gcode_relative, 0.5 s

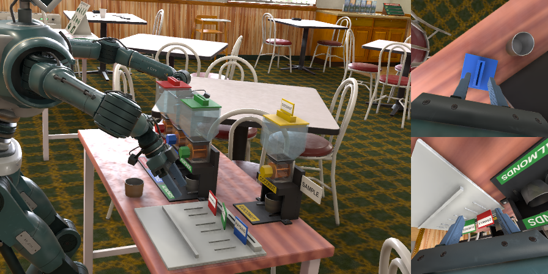R 411 -320 70, 51 -30 -81, 51 86 1, 70. L 617 131 74, 18 -19 -97, -74 -67 -1, 39. Base. Camera -74 -1553 667, 39 87 -31, 92 -38 8

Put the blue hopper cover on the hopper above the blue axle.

T1 G91 G1 X-0.4 Y-60.4 Z9.9 A6.0 B9.1 C-16.2 S69.6
